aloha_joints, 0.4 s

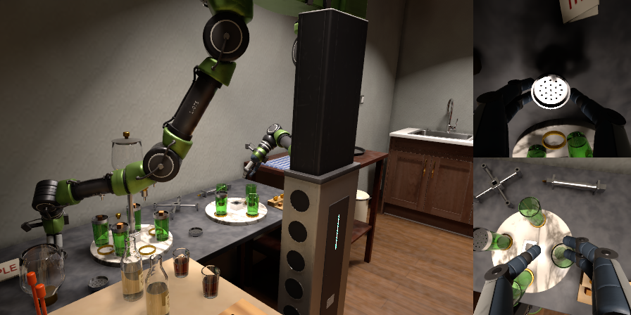R joints 28 -17 117 50 -106 48, 409 -249 173, 48 13 -87, 26 -96 0, 34, tips 0 -26 146, 12 25 147, -12 25 146. L joints 48 22 57 40 -67 99, 486 572 50, 1 1 -100, 94 -34 0, 50, tips 0 33 145, 12 -35 146, -12 -34 146. Torso joints 770. Base. Camera -568 855 608, 67 -70 -23, -72 -69 2
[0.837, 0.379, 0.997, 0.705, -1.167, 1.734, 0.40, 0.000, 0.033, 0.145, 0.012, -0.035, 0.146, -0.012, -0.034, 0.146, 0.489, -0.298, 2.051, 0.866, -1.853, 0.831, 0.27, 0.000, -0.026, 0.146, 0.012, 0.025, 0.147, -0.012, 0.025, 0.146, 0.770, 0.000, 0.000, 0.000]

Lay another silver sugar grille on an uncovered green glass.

[0.811, 0.272, 1.400, 0.691, -1.267, 1.930, 0.28, 0.000, 0.021, 0.142, 0.012, -0.025, 0.145, -0.012, -0.025, 0.145, 0.490, -0.298, 2.050, 0.866, -1.853, 0.831, 0.27, 0.000, -0.027, 0.145, 0.012, 0.025, 0.147, -0.012, 0.026, 0.146, 0.770, 0.000, 0.000, 0.000]
